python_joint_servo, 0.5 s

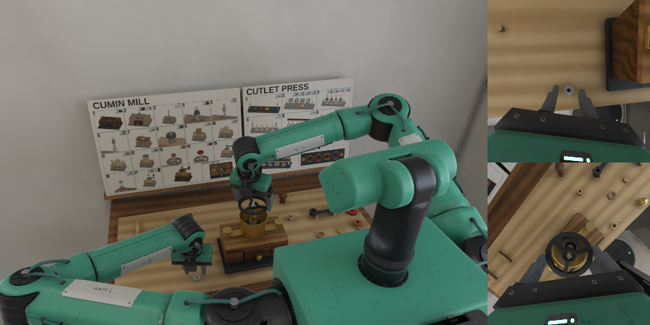R joints 114 3 -107 92 -78 83 126, 546 72 215, 19 -16 -97, -65 -76 0, 93. L joints 85 65 -101 129 -113 70 50, 480 272 50, 24 -8 -97, -30 -95 0, 40. Torso joints 645. Camera -290 343 932, 80 -23 -55, -27 -96 0
right.servo_j([1.996, 0.050, -1.859, 1.612, -1.362, 1.453, 2.190])
right.gripper.move(0.093)
left.servo_j([1.484, 1.141, -1.760, 2.248, -1.968, 1.219, 0.874])
left.gripper.move(0.040)
torso.move(0.645)

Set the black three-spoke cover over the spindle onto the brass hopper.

right.servo_j([1.949, 0.040, -1.897, 1.627, -1.410, 1.407, 2.222])
right.gripper.move(0.083)
